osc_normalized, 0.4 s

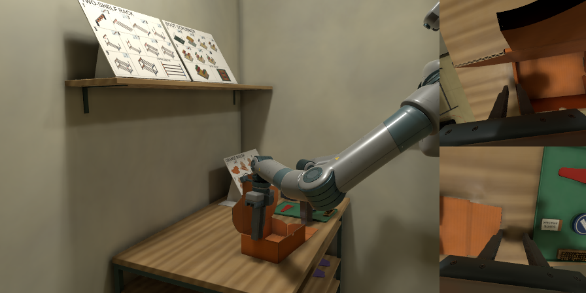R 562 -235 835, -1 -6 -100, -18 -98 6, 55. L 641 204 913, 6 7 -100, -18 -98 -8, 23. Base. Camera 188 1375 1412, 45 -88 -13, -89 -45 -2

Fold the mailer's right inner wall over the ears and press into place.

[-0.006, 0.007, 0.096, 0.146, -0.177, 0.002, 0.12, 0.000, 0.000, 0.000, 0.000, 0.000, 0.000, 0.63, 0.000, 0.000, 0.000]
